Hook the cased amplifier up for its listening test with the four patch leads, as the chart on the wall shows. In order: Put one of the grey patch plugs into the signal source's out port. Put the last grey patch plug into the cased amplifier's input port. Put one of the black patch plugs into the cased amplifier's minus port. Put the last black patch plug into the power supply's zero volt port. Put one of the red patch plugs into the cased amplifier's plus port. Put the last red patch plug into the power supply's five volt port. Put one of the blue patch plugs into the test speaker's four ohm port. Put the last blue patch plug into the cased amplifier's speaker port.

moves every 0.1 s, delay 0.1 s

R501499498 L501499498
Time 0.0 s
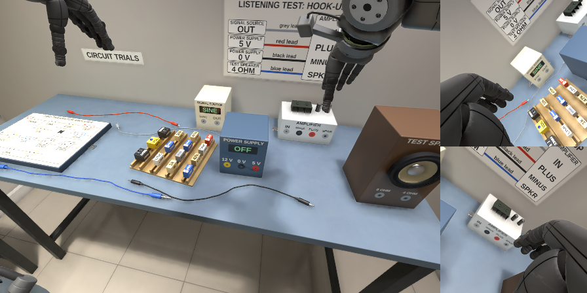C540 R552547346500600500540500592081t513490603i518589604m503590605r489590602l476588586e581503258 L440526348500600500461500408081t513510603i518411604m503410605r489410602l476412586e395505265 E523539

R501498498 L501498498
R501495498e500497501 L501495498e500496501
R500491499e499492501 L500491499e500491501
R500486499e499486501 L500485499e500486501
R500481499e499481501 L500481498e500481501
R501476498e500477501 L501476498e500476501
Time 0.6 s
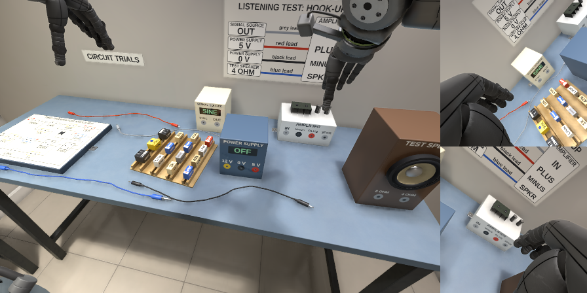C540 R552546346500600500540500592081t513490603i518589604m503590605r489590602l476588586e581502258 L440526348500600500461500408081t513510603i518411604m503410605r489410602l476412586e395504265 E523539

R501471498e500474501 L501471498e501473501
R501467498e499473501 L501467498e502471502
R501468498e499473501 L501467498e502471502
R500469498e499473501 L500469499e502472501
R500471499e499474501 L500471499e501473501
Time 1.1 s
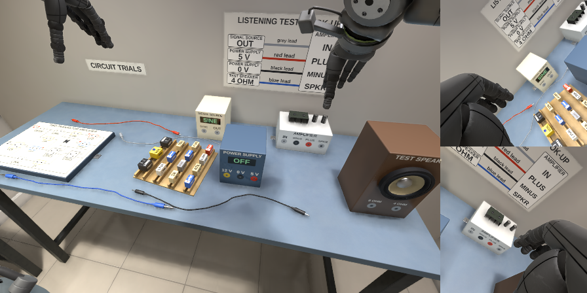C540 R552545346500600500540500592081t513490603i518589604m503590605r489590602l476588586e581503258 L440525348500600500461500408081t513510603i518411604m503410605r489410602l476412586e395505265 E523539

R500473499e499474501 L501474499e500474501
R501474499e500474501 L501473498e500474501
R501473498e500474501 L501473498e500473501
R501472498e500474501 L501471498e501473501
R501472498e500474501 L501472498e501473501
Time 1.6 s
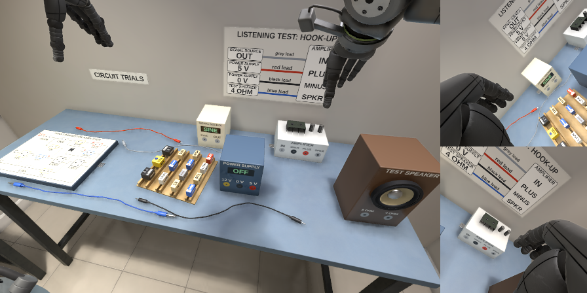C540 R552545346500600500540500592081t513490603i518589604m503590605r489590602l476588586e581503258 L440525348500600500461500408081t513510603i518411604m503410605r489410602l476412586e396505265 E523539

R501473498e500474501 L501473498e500473501
R501473499e500473501 L500473498e500473501
R500473499e500473501 L500473498e500473501
R500472498e499473501 L500472498e500472501
R500473498e500473501 L501472498e500473501
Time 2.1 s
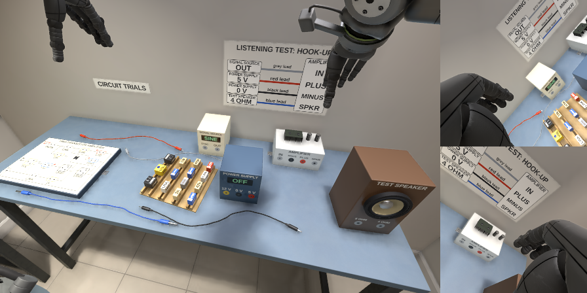C540 R552545346500600500540500592081t513490603i518589604m503590605r489590602l476588586e581501258 L440525348500600500461500408081t513510603i518411604m503410605r489410602l476412586e396504265 E523539

R501472498e500473501 L501471498e501472501
R501471498e500473501 L501471498e501472501
R501471498e499473501 L501471499e501472501
R501472498e499474501 L501472499e500473501
R501473498e499474501 L501473498e500473501
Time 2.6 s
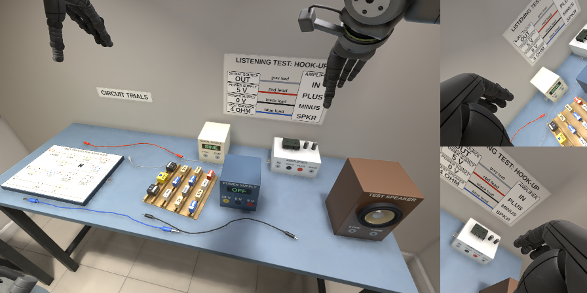C540 R552545346500600500540500592081t513490603i518589604m503590605r489590602l476588586e581501258 L440525348500600500461500408081t513510603i518411604m503410605r489410602l476412586e396504265 E523539

R501473498e500474501 L501473498e500473501
R500472498e500474501 L500472498e500473501
R500473498e500474501 L500472498e500473501
R501473498e499474501 L501473498e500473501
R501473499e499474501 L501473498e501473501
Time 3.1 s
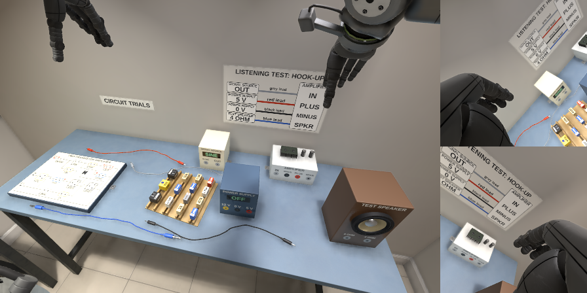C540 R552545346500600500540500592081t513490603i518589604m503590605r489590602l476588586e581501258 L440525348500600500461500408081t513510603i518411604m503410605r489410602l476412586e396504265 E523539

R501473499e499474501 L501473498e501473501
R501473498e500474501 L501473498e500473501
R501474498e500474501 L501474498e500473501
R501477498e501475501 L501476498e499474501
R500481498e500477502 L500480498e498477501
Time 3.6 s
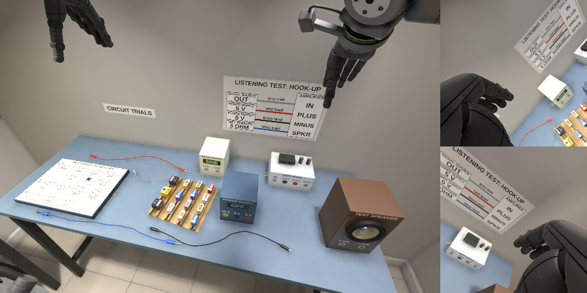C540 R552545346500600500540500592081t513490603i518589604m503590605r489590602l476588586e581502258 L440525348500600500461500408081t513510603i518411604m503410605r489410602l476412586e396504265 E523539

R500486498e500483501 L500485498e499483501
R500491498 L500491498
hold
hold
hold
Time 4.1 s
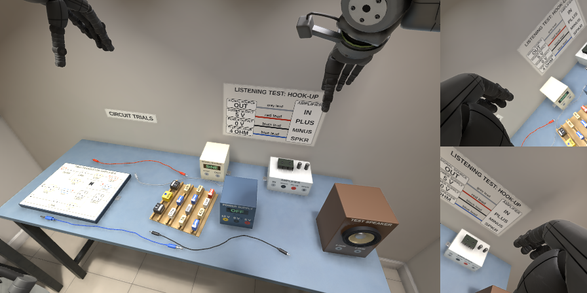C540 R552547346500600500540500592081t513490603i518589604m503590605r489590602l476588586e581503258 L440527348500600500461500408081t513510603i518411604m503410605r489410602l476412586e395505265 E523539

hold
B501502503
B503509510
L500499499 B507519521
B510529532
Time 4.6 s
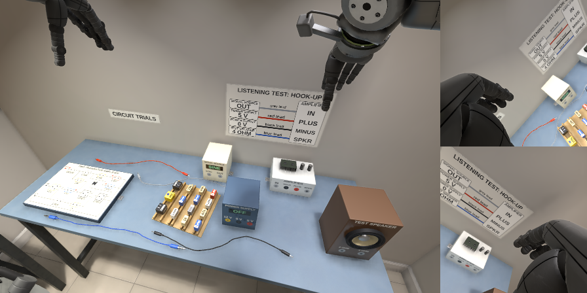C539 R552546346499600500540500592081t513490603i518589604m503590605r489590602l476588586e579503260 L440526348499600500461500408081t513510603i518411604m503410605r489410602l476412586e393505267 E523539

B513537541
B515545549
B517551556
B517555561
B517556563
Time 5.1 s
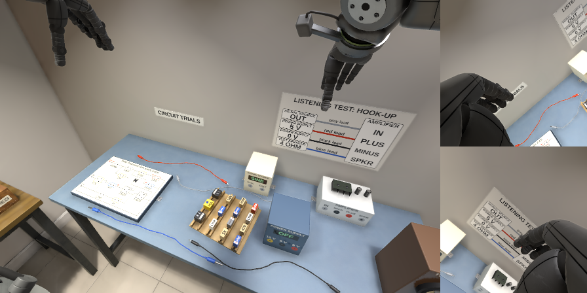C540 R552547346500600499539501592081t513490603i518589604m503590605r489590602l476588586e580503257 L440526348500600500461500408081t513510603i518411604m503410605r489410602l476412586e395505264 E523539

B517556563
B518555561
B517552557
B515546551
B513539543
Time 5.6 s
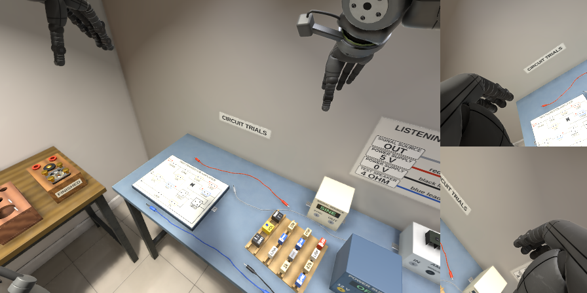C540 R552546346500600499540501592081t513490603i518589604m503590605r489590602l476588586e582503256 L441527348500600500461500408081t513510603i518411604m503410605r489410602l476412586e396505264 E523539

B510531534
R505498494 B507521524
B504511513
B504505507
B509507511
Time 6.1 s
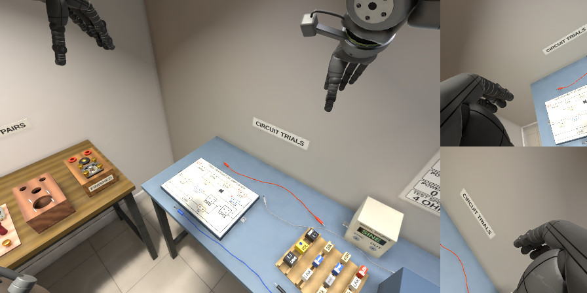C540 R553546345500600500540500592081t513490603i518589604m503590605r489590602l476588586e583503257 L441526347500600500461500408081t513510603i518411604m503410605r489410602l476412586e397505264 E523539

B518515524
B527524538
B534532549
B540538557
B545542563
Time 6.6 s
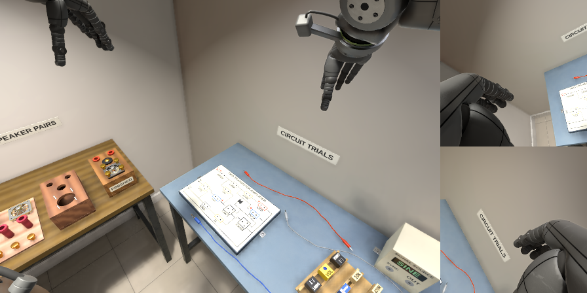C540 R551546347500600500539500592081t513490603i518589604m503590605r489590602l476588586e581503255 L440526349500600500461500408081t513510603i518411604m503410605r489410602l476412586e396505266 E523539

B547545567
B547545568
B545544566
B542540562
B537535555
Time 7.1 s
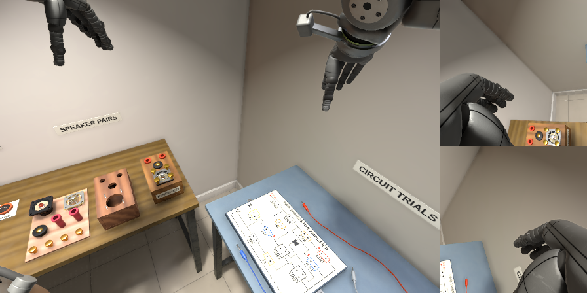C540 R552546346500600499540500592081t513490603i518589604m503590605r489590602l476588586e581502257 L440526348500600500461500408081t513510603i518411604m503410605r489410602l476412586e395505264 E523539

B531529545
B524522533
B515513520
B506505508
hold
